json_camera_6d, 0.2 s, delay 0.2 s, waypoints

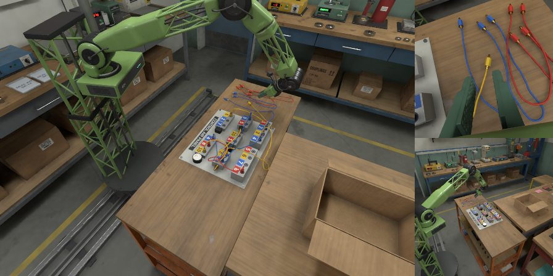R 310 -254 1299, -48 16 86, 63 -63 46, 26. Base. Camera 883, 0 -68 -73
{"arm": {"position": [0.310, -0.254, 1.299], "rotation": [-0.618, -0.762, -0.196, 0.626, -0.627, 0.465], "gripper": 0.026}, "base": [0.000, 0.000, 0.000]}

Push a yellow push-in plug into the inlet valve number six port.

{"arm": {"position": [0.310, -0.228, 1.355], "rotation": [-0.447, -0.813, -0.374, 0.612, -0.582, 0.535], "gripper": 0.026}, "base": [0.000, 0.000, 0.000]}
